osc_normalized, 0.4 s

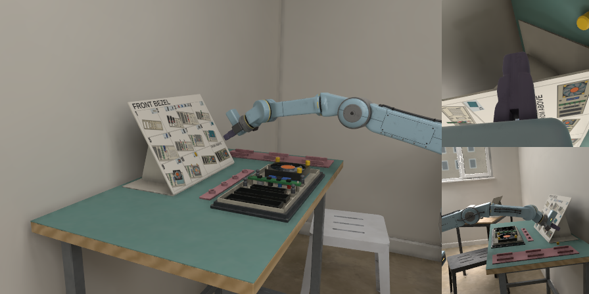R 931 -97 99, 83 -2 -56, -56 1 -83, 0. Base. Camera 305 1166 352, 45 -87 -21, -89 -46 0

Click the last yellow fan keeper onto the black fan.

[0.042, -0.019, -0.269, -0.004, -0.029, 0.011, 0.99, 0.000, 0.000, 0.000]
